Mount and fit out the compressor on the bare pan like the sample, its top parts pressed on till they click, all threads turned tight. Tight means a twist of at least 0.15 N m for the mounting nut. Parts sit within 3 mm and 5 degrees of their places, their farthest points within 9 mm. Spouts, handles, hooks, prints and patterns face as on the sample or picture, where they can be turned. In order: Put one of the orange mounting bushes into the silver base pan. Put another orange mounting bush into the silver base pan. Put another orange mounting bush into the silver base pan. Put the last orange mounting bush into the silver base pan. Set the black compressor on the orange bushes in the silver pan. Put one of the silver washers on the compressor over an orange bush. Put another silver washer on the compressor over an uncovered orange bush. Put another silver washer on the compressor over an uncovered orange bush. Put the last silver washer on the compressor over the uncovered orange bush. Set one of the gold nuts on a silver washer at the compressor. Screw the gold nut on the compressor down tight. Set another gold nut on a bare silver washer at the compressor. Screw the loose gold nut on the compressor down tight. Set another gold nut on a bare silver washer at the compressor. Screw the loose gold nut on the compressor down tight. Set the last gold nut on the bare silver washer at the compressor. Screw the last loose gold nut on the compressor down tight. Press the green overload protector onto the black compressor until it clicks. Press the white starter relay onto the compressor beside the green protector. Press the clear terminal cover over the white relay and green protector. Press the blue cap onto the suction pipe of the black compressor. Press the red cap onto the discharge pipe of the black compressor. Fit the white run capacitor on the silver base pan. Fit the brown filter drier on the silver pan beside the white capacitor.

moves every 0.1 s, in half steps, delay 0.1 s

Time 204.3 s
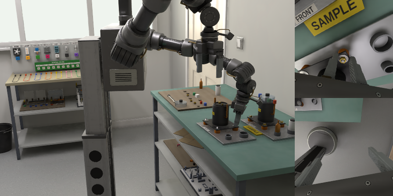C516 R559572570500600500547500412110e519486525 L611658656483598504478500402027e572566681

L500500504500420500483
L499500502500452500500
L500498500500486500500
L500500500500540500500e494492478
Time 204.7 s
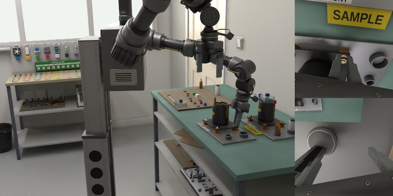C516 R559572571500600500547500412110e519486525 L611658657483598498515500401013e574567687

L499500497500586500500
L497500497500614500497
L497500497500618500497
L497500497500604500497
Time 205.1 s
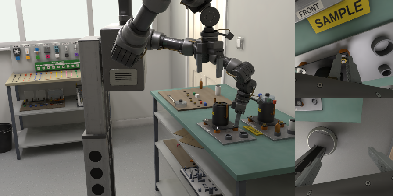C516 R559572571500600500547500412110e519486525 L611658656485598509449500414013e571563679

L496498498500580500514e498492488
L498498499500550500500
L500500500500514500500
L501500503500460500500
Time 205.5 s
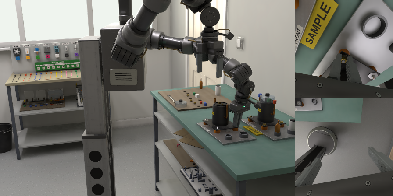C516 R560572571500600500547500412110e519486525 L611658656490598514421500439013e571562678

L501500503500412500500e496526500
L502500505500386500500e506518518
L502500505500384500500e514506539
L501500507500398500500
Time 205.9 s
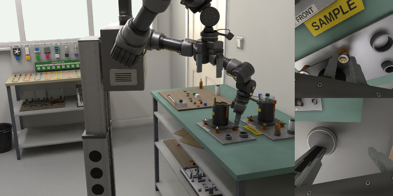C516 R559572571500600500547500412110e519486525 L611658656483599504477500403027e572566681

L498498504500418500483
L499498502500450500500
L500498500500486500500
L499502497500540500500e493494475
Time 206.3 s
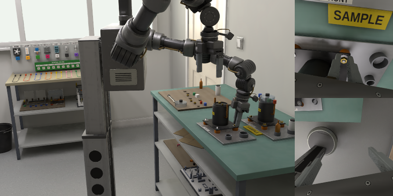C516 R559572571500600500547500412110e519486525 L611658657483598498515500401013e573567687

L499502497500586500500
L497502497500614500500
L497500497500618500497
L497500497499606502497
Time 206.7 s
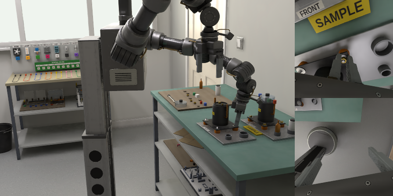C516 R559572571500600500547500412110e519486525 L611658656485599509450500413013e571563679

L496500498499582502513e498490488
L498500499500550500500
L499500502500516500500
L501500503500462500500
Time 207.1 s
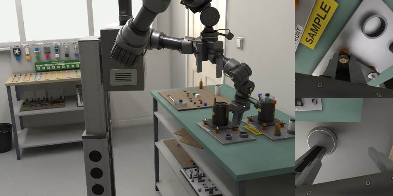C516 R559572571500600500547500412110e519486525 L611658656489598514421500439026e571562678

L503500503500412500500
L502502505500386500500e503526512
L502500505502384501500e509510530
L500500504502398501500
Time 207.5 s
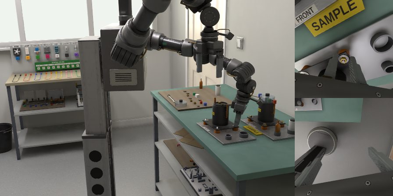C516 R559572571500600500547500412110e519486525 L611658657483598504477500403026e571566681

L499498502500418500474e517498551
L499498502500450500500
L501498503500476500500
hold
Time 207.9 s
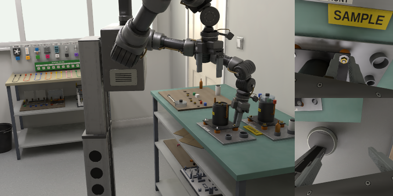C516 R559572571500600500547500412110e519486525 L611658657482598497517500401013e574566687

hold
hold
hold
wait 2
L500500500500522500500
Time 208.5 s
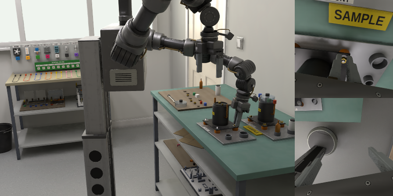C516 R559572571500600500547500412110e519486525 L611658657482598497517500401012e574566687

L500500500500544500500
L500500500500554500500
L498500499500552500500
L498500499500552500500
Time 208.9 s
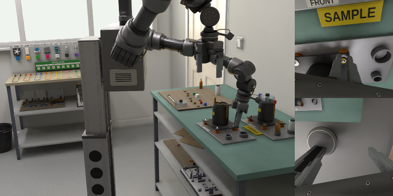C516 R559572571500600500547500412110e519486525 L611658656482598503485500401012e572565682

L498500499500552500500
L498500499500550500500
L498500499500550500500
L498500499500550500500
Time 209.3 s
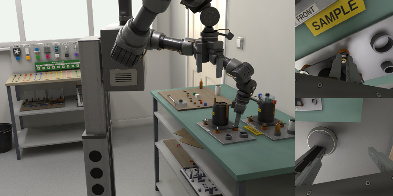C516 R559572571500600500547500412110e519486525 L611658656484598509452500413012e571564679

L498500499500550500500
L498500499500550500500e498490495
L498500499500548500514e497496497
L498500499500534500500
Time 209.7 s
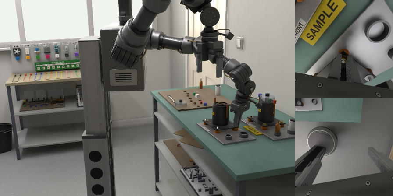C516 R559572571500600500547500412110e519486525 L611658656488598514424500435012e571562678

L499500502500508500500
L501500503500458500500
L503500503500412500500
L503500503500386500500e500524515
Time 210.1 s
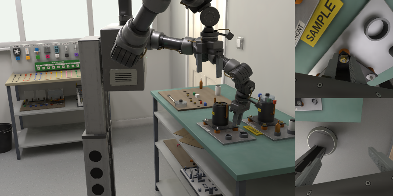C516 R559572571500600500547500412110e519486525 L611658656486598511441500419026e570565677

L500500504500386500500e514508539
L500500504500398500500
L500500504500418500474
L501498503500450500500
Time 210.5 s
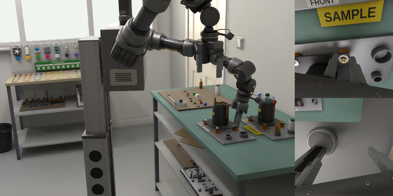C516 R559572571500600500547500412110e519486525 L611658657482598499508500400025e573567685

hold
L497500501500516500500e502494496
L498500499500542500500
L498500499500554500500
